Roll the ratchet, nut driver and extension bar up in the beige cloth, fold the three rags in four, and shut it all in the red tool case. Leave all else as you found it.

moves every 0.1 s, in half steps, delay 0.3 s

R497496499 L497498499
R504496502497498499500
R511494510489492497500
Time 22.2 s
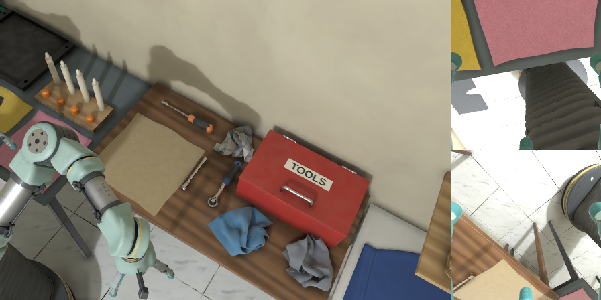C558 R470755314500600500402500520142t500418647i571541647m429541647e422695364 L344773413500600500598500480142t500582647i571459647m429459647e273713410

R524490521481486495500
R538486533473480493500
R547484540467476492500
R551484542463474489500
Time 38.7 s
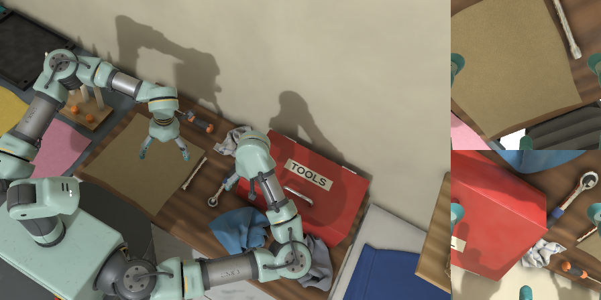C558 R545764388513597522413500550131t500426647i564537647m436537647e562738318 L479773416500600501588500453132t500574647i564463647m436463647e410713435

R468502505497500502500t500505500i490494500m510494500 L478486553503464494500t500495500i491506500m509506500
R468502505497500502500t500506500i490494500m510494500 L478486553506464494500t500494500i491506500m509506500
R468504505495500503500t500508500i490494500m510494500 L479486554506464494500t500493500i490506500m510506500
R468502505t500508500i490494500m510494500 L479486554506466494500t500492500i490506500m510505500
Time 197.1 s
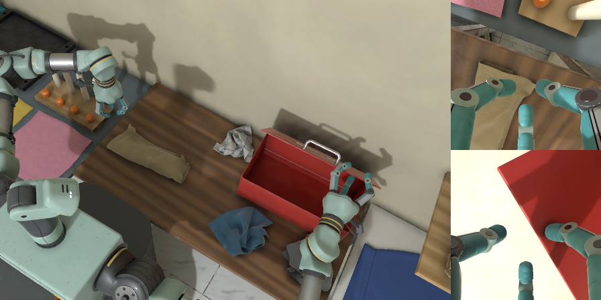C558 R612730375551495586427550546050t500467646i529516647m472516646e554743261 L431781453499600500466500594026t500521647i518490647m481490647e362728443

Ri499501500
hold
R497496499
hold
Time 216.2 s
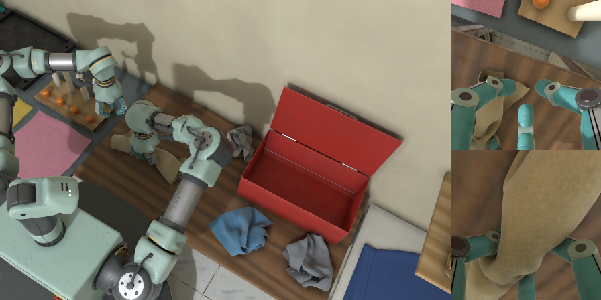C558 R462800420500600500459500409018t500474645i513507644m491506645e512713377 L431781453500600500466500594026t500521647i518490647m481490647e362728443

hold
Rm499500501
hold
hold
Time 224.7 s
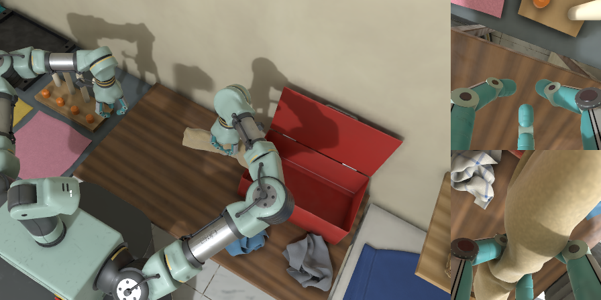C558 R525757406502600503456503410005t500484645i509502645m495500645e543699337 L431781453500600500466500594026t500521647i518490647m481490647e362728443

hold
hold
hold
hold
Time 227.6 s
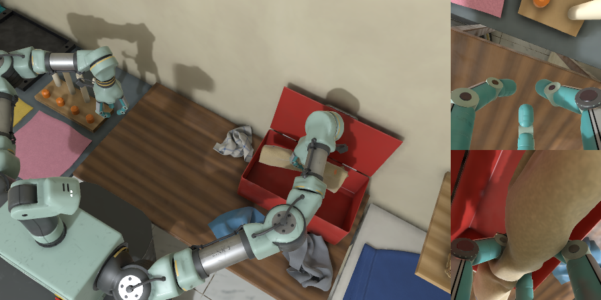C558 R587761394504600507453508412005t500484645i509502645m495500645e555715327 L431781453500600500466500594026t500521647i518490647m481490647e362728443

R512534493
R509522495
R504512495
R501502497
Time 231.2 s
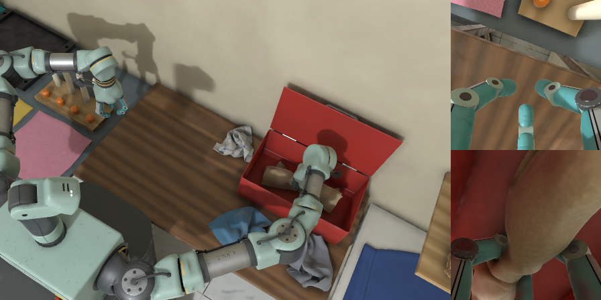C558 R595798396505599510453512413004t500484645i509502645m495500644e559734327 L431780453500600500466500594026t500521647i518490647m481490647e362728443

R509526511
R510524513
R510526508
R510528506
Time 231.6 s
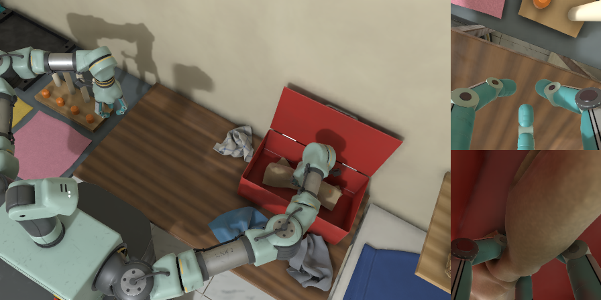C558 R596799399507599511453513413005t500483645i509501644m495499644e558736330 L431781453500600500466500594026t500521647i518490647m481490647e362728443

R508530502
R508530502
hold
hold
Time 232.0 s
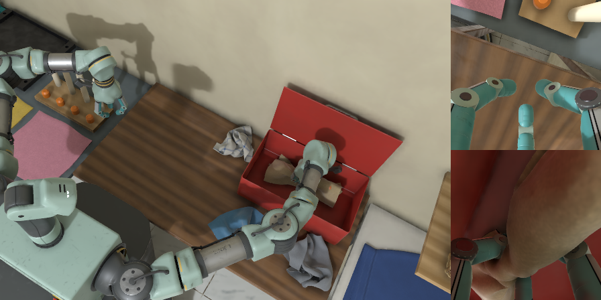C558 R597799401507599512453514413005t500483645i508501643m495499644e557737334 L431780453500600500466500594026t500521647i518490647m481490647e362728443

hold
hold
hold
R501522495
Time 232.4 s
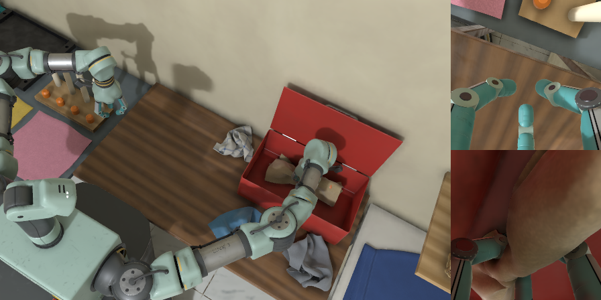C558 R597799402507599512453514413005t500483645i508501643m494499644e557737335 L431781453500600500466500594026t500521647i518490647m481490647e362728443

R501514495
R501506495
R501498495
R501498495
hold
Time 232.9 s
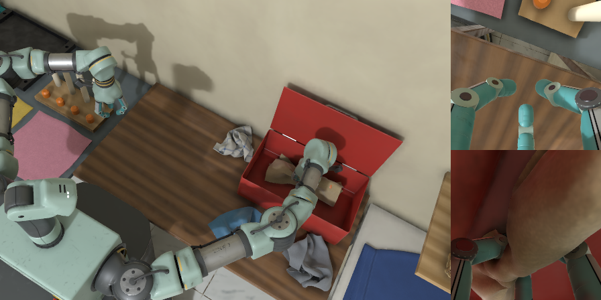C558 R597799402507599511453513413005t500483645i508501643m495499644e557737335 L431781453500600500466500594026t500521647i518490647m481490647e362728443

hold
R497498495
hold
hold
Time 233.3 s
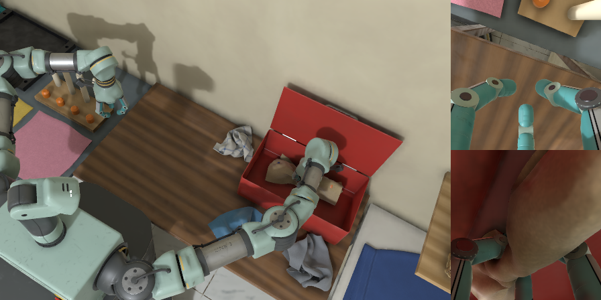C558 R598799402507599511453512413005t500483645i508502644m494499644e557736335 L431781453500600500466500594026t500521647i518490647m481490647e362728443

hold
R498502497t500513494i482493489m519493488
Rt500504498i493499496m507500495
Rt500488501i513511502m485512502
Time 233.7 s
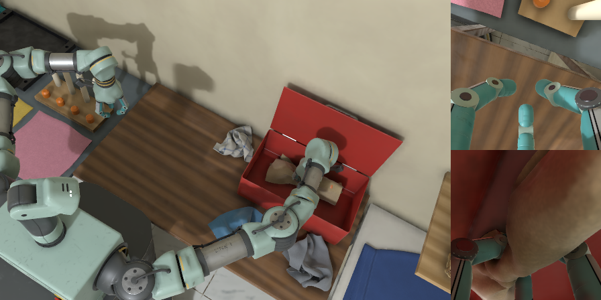C558 R598799401506599511453512413005t500483645i508501644m494499644e557736335 L431780453500600500466500594026t500521647i518490647m481490647e362728443

Rt500478501i523517502m474519502
Rt500477502i528518503m470520502
Rt500487501m481512501
Ri508505500m491505500
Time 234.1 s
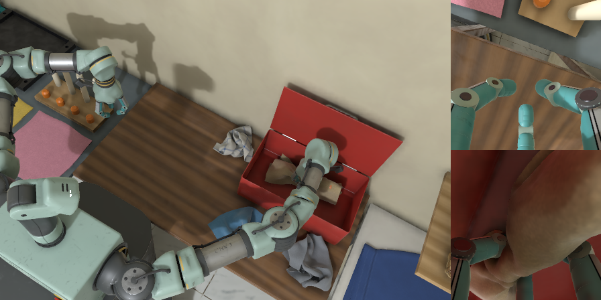C558 R598799401506599510453512413028t500473646i518510645m484509646e557737335 L431781453500600500466500594026t500521647i518490647m481490647e362728443

Ri502501500m498501500
hold
Ri499499500
R497494499
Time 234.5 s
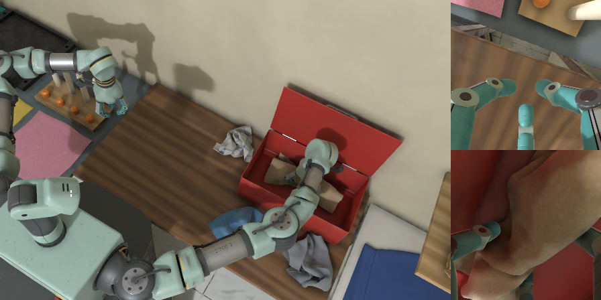C558 R598799401506599510453512413065t500460647i535521647m465520647e557737334 L431781453500600500466500594026t500521647i518490647m481490647e362728443

hold
R496494498
Ri500499500
hold
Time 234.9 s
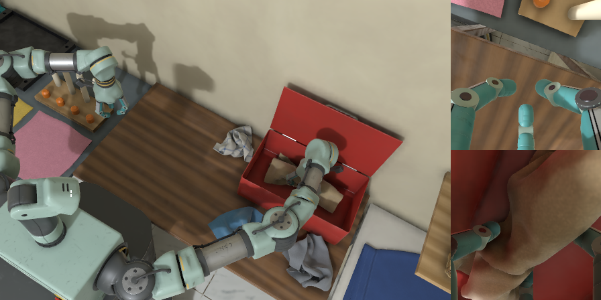C558 R598799401506599510453512413065t500460647i535521647m465520647e557737335 L431781453500600500466500594026t500521647i518490647m481490647e362728443

hold
R496496498i499499500
hold
hold
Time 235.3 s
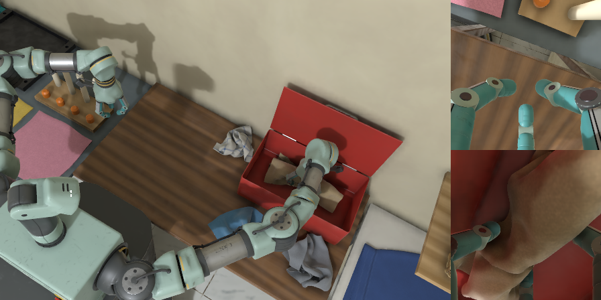C558 R598799401506599510453512413065t500460647i535520647m465520647e557737334 L431781453500600500466500594026t500521647i518490647m481490647e362728443

hold
R496496498i500499500
hold
R496494498
hold
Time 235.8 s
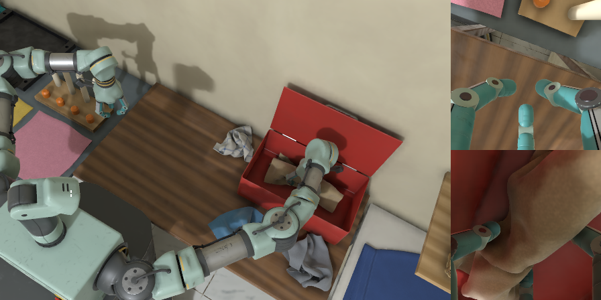C558 R598799401506599510453512413064t500460647i534520647m465520647e557737334 L431781453500600500466500594026t500521647i518490647m481490647e362728443

hold
hold
Ri500501500
hold
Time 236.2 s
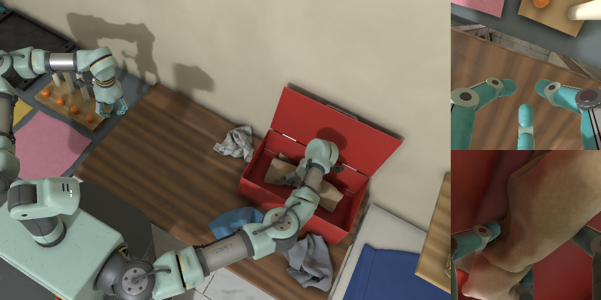C558 R597799401506599510453512413064t500460647i535519647m465520647e557736334 L431781453500600500466500594026t500521647i518490647m481490647e362728443

hold
hold
R496494498
R496488498
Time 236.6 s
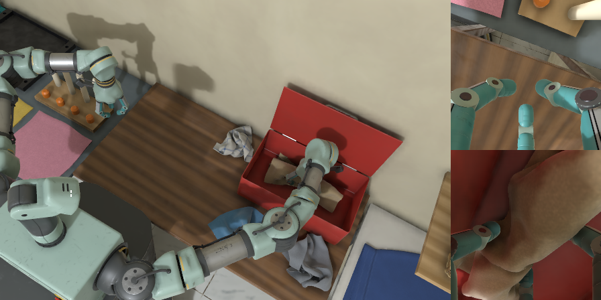C558 R597799401506599510453512413064t500460647i534520647m465520647e557736334 L431781453500600500466500594026t500521647i518490647m481490647e362728443

R496482498
R496476498e494486510
R498472497
R496470498
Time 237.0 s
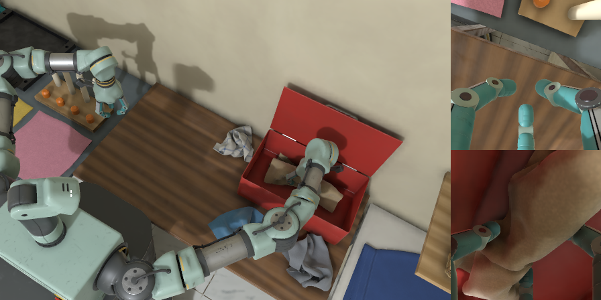C558 R597797401506599510453512413064t500460647i534520647m465520647e557736334 L431781453500600500466500594026t500521647i518490647m481490647e362728443

R496468498i500499500
R495468496
R494462494
R494456490498500501500
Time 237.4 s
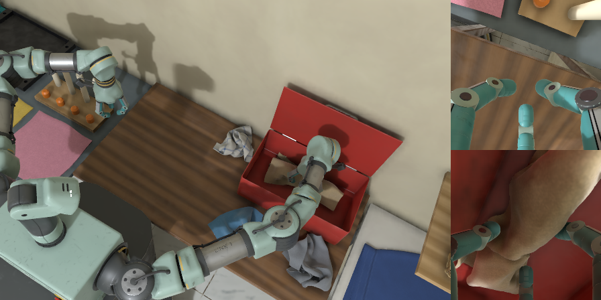C558 R597793401506599510453512413064t500460647i534520647m465520647e557733334 L431781453500600500466500594026t500521647i518490647m481490647e362728443

R492450486
R491442485
R488436484498500501500
R487434482
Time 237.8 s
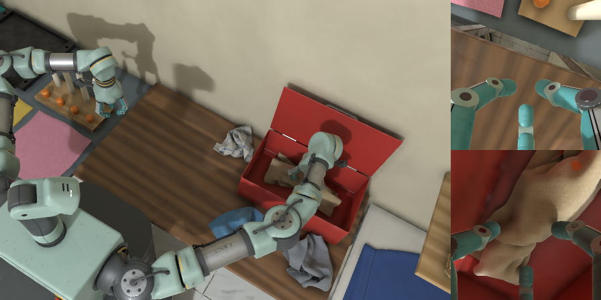C558 R597787400506599510453512413064t500460647i535520647m465520647e557730333 L431781453500600500466500594026t500521647i518490647m481490647e362728443

R486434480497500502500
R487438482
R488442484497500502500e488466507
R490454487e491474508
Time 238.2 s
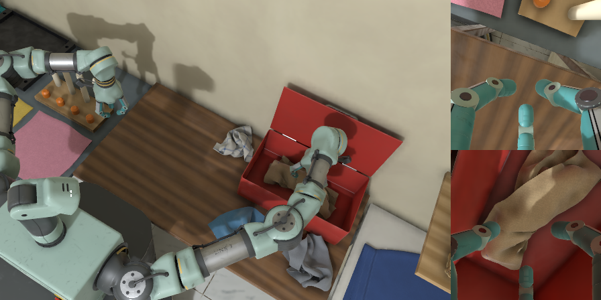C558 R595776397506599509453511412064t500460647i535520647m465520647e556724330 L431781453500600500466500594026t500521647i518490647m481490647e362728443

R494466490
R496480493
R497490495
hold
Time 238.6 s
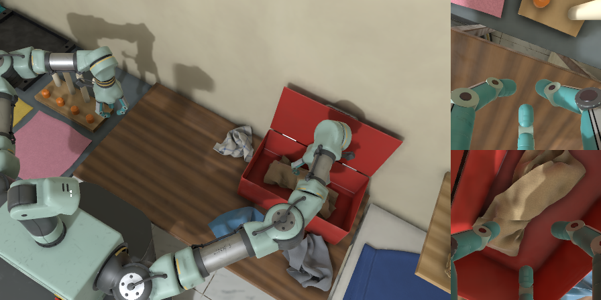C558 R594768395505600508453509412064t500460647i535520647m465520647e555719330 L431780453500600500466500594026t500521647i518490647m481490647e362728443

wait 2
R498500497t500505500i495498500m504497500
R497502495
R497508490498502501500t500505500i496498500m504497500
R497514488t500506500i496497500m504498500
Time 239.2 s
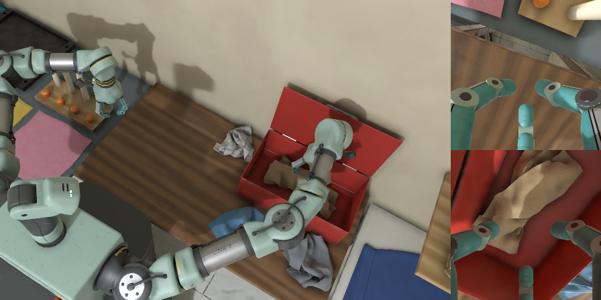C558 R594767395505600507453509412064t500460647i534520647m466520647e555719329 L431781453500600500466500594026t500521647i518490647m481490647e362728443

R497520483497504502500t500506500i496497500m504498500
R497524483497504502500t500506500i496497500m504498500
R496524481497504502500t500506500i496498500m504498500
R498524480497504502500t500505500i496498500m504498500
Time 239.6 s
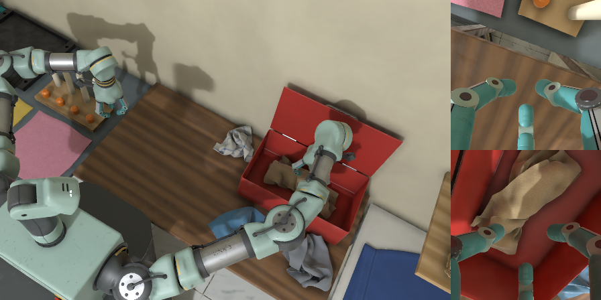C558 R594769393504600507452508413051t500467647i529517647m471517646e556720328 L431781453500600500466500594026t500521647i518490647m481490647e362728443

R498524480497504502500t500505500i496498500m504498500
R498524480497504502500t500505500i496498500m504498500
R498526480497504502500t500505500i496497500m504498500
R498526480497504502500t500505500i496497500m504498500
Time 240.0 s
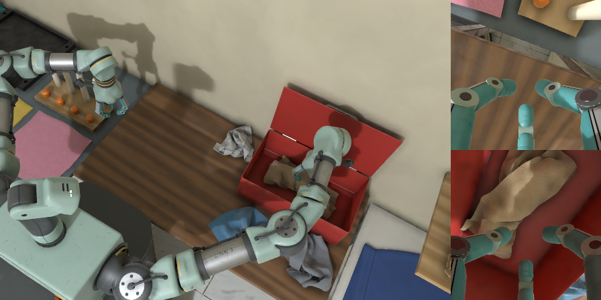C558 R594774390503600504450505414039t500474647i524514647m475514646e558722326 L431781453500600500466500594026t500521647i518490647m481490647e362728443

R498524480497504502500t500505500i496497500m504497500
R496524481497504502500t500505500i495498500m504497500
R496524481t500505500i495498500m504497500
R497528483497502502500t500505500i495498500m504498500
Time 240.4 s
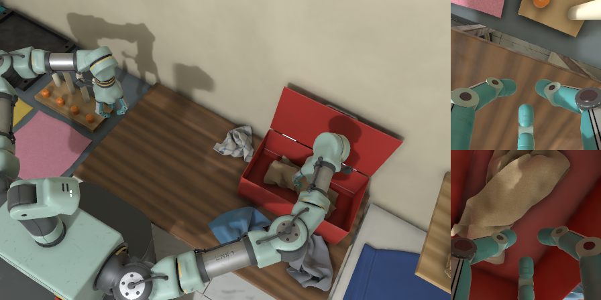C558 R594779387502600502448503415028t500481647i520511647m480512647e559725323 L431781453500600500466500594026t500521647i518490647m481490647e362728443

R498528485498502501500t500505500i495497500m504498500
R498530489498502501500t500505500i495497500m504498500
R498532492t500505500i495497500m504498500e501512502
R496534493t500506500i495497500m504497500
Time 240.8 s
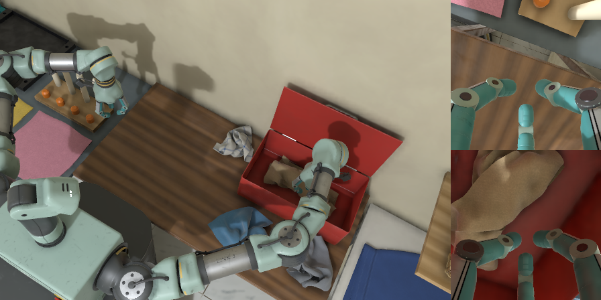C558 R594784384500600500446500416016t500487647i514508647m484509647e560727321 L431781453500600500466500594026t500521647i518490647m481490647e362728443

R496534493t500505500i495497500m505497500
R497534495i495497500m505497500
R497534495i495497499m505497500
R497534495t500502499m505497500
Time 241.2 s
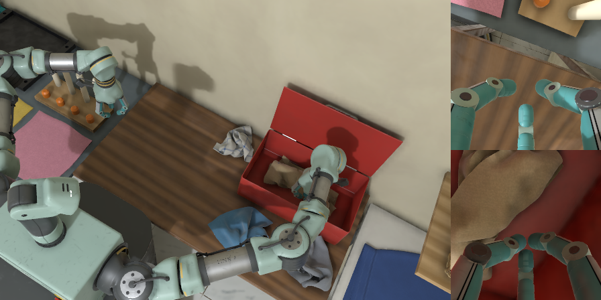C558 R594790383500600500446500416004t500493647i509505647m489506647e560729320 L431781453500600500466500594026t500521647i518490647m481490647e362728443

R497534495t500504498i495496497m504498498
R497534495t500505497i493496496m505497496
R497532495
R497528495t500506497i493495496m505497497
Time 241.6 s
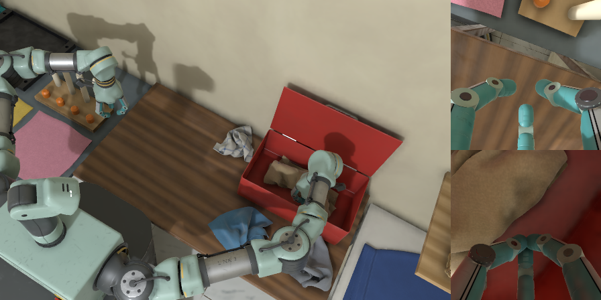C558 R594796382500600500446500416000t500493648i507505648m492504648e561732319 L431781453500600500466500594026t500521647i518490647m481490647e362728443

R497520495
R498512497
Rt500505497i493496496
R497500499
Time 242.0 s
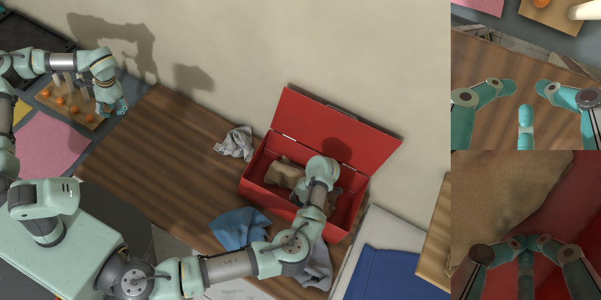C558 R593802382500600500446500416000t500494647i506504648m492504647e561735319 L431781453500600500466500594026t500521647i518490647m481490647e362728443

Ri494496496
Rt500504497
Rt500504498
hold
hold
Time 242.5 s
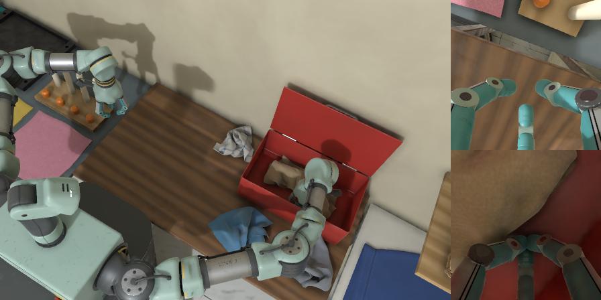C558 R593804382500600500446500416000t500494647i506504647m492504647e561736319 L431781453500600500466500594026t500521647i518490647m481490647e362728443

R500496500i494497497
R502496503
R503496505502500499500
R505496509
R507496508503500498500t500504498
R508496509
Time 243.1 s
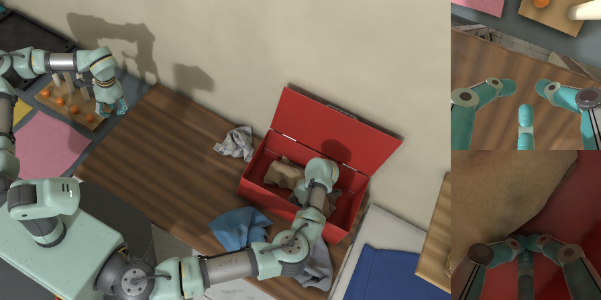C558 R594804382500600500446500416000t500494647i506505647m492504647e561736320 L431781453500600500466500594026t500521647i518490647m481490647e362728443

R506498510t500513492i484491489m515492490
R507496512502500499500t500522486i474485479m525486480
R507496512503500498500t500526483i470482473m529483475
R508496509
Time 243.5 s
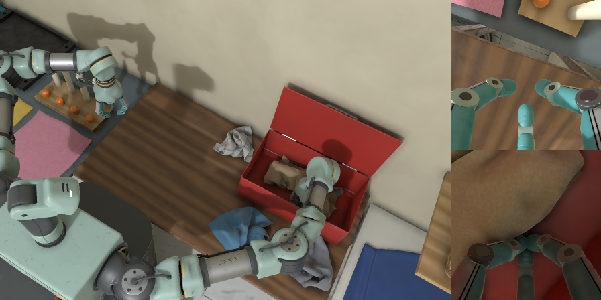C558 R595804384501600501446502416000t500494647i506505647m493504647e561737321 L431781453500600500466500594026t500521647i518490647m481490647e362728443

R508498509m528483476
R508498509502500499500i471481474
R509498511503500498500t500524484i470480474
R508498509
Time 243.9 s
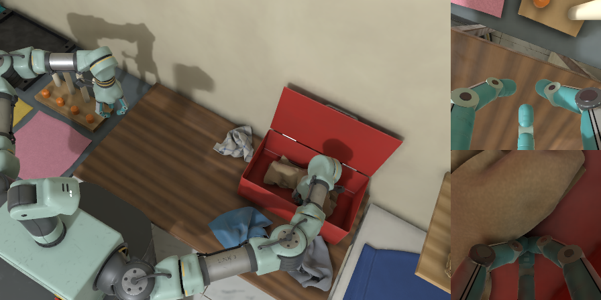C558 R597804386501600503446503416000t500497646i505505647m494505646e560737323 L431781453500600500466500594026t500521647i518490647m481490647e362728443

R508498509
R506496510502500499500
R506496510
R506496510503500498500
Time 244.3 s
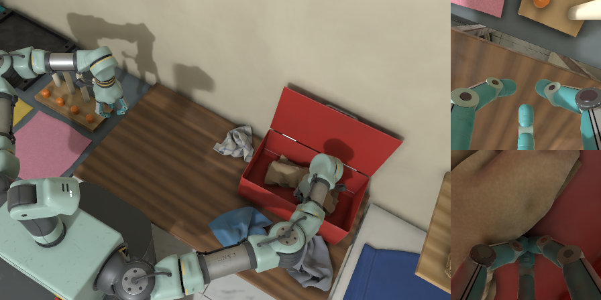C558 R599804388502600504446505416000t500497646i504505647m494505646e560738326 L431781453500600500466500594026t500521647i518490647m481490647e362728443

R507498508
R505498504
R502498503
hold
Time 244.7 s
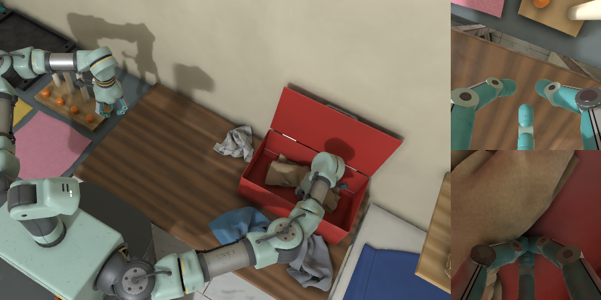C558 R601804390503600505446506416000t500497646i504505647m494505646e559739328 L431781453500600500466500594026t500521647i518490647m481490647e362728443

hold
hold
hold
hold
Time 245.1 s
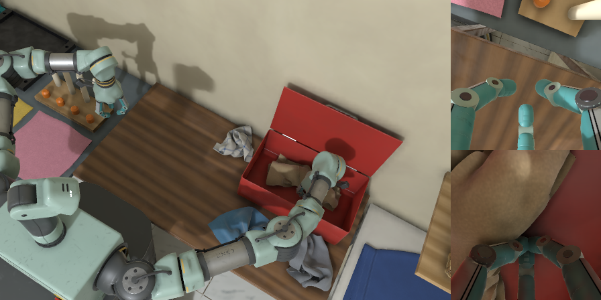C558 R601804391503600506446507416000t500497646i504505647m494505646e559739329 L431781453500600500466500594026t500521647i518490647m481490647e362728443

hold
R488496495
R476496495498500501500
R460496491497500502500e504486486
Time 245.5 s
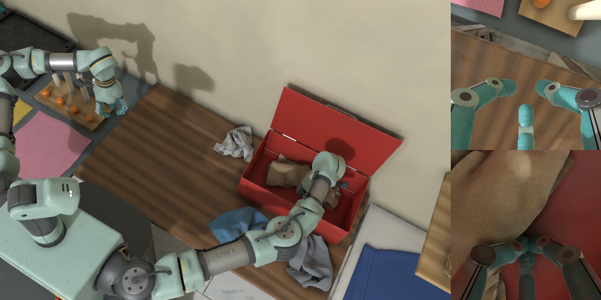C558 R601804391503600506446507416000t500497646i504505647m494505646e559739329 L431781453500600500466500594026t500521647i518490647m481490647e362728443

R447496489495500503500
R440494489495500503500
R437496491493500504500
R439496492i471480473
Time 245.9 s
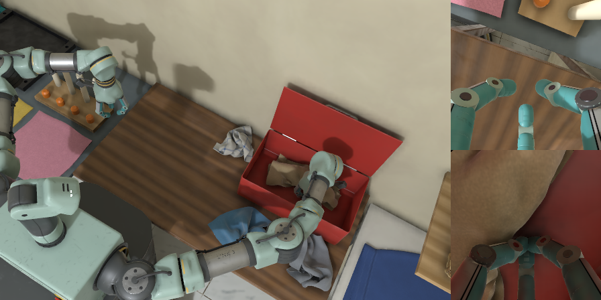C558 R597804390502600505446505416000t500496646i504505647m494504646e560737326 L431781453499600500466500594026t500521647i518490647m481490647e362728443

R441498495495500503500t500518488i477484480m522487483
R445496502497500502500t500511493i484489488m515491490
R448496510t500505497i492494495m506496496
R451498515t500502498i496497497m503499498
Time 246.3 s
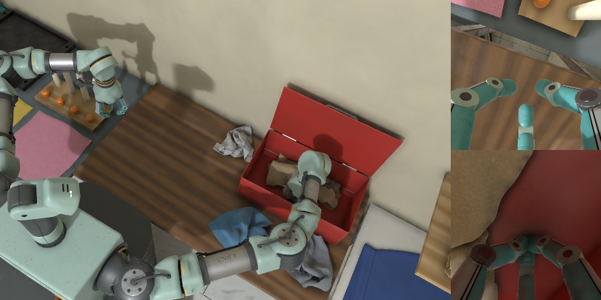C558 R587804389501600501446502416000t500496646i504505647m494504646e561735322 L431780453500600500466500594026t500521647i518490647m481490647e362728443

R451498520t500502498m503499498
R453498519
R454498520
R460498519
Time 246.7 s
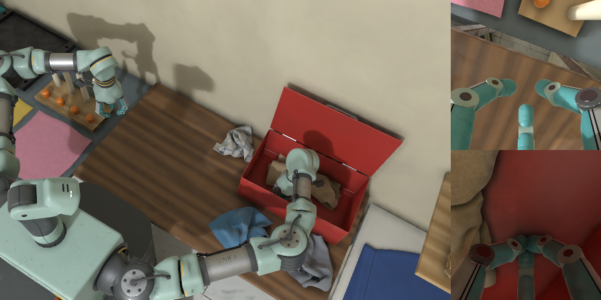C558 R579804390500600500445500416000t500494647i506505647m492505646e560734323 L431781453500600500466500594026t500521647i518490647m481490647e362728443

R469498518
R482498517e492494526
R495498515
R504496514
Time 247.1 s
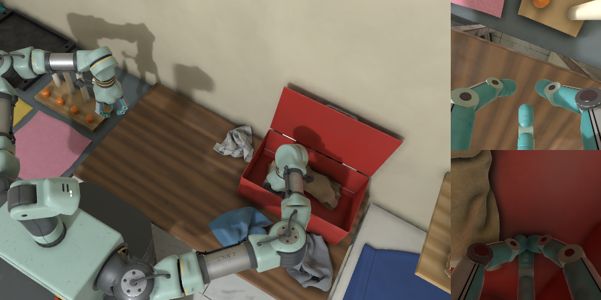C558 R571804394500600500445500416000t500494646i506505647m492505646e560733325 L431781453500600500466500594026t500521647i518490647m481490647e362728443

R506496515502500499500t500508496i490494494m509495495
R507496517t500517490i479487484m520489486
R507498517t500525484i471482474m529484476
R506498515502500499500t500525484i471481474m528484476
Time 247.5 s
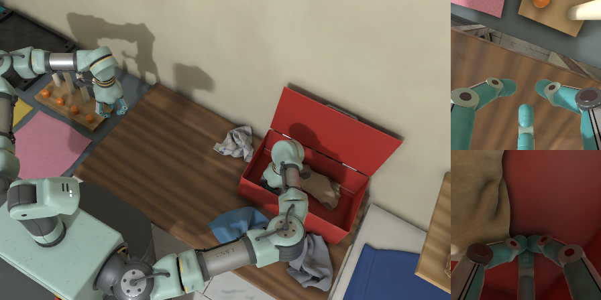C558 R571804397500600500445500416000t500494646i506505647m492505646e559732328 L431781453500600500466500594026t500521647i518490647m481490647e362728443

R506498515i471481474
R506496515
R506496515502500499500
R506496515t500524484i471480474m528483476
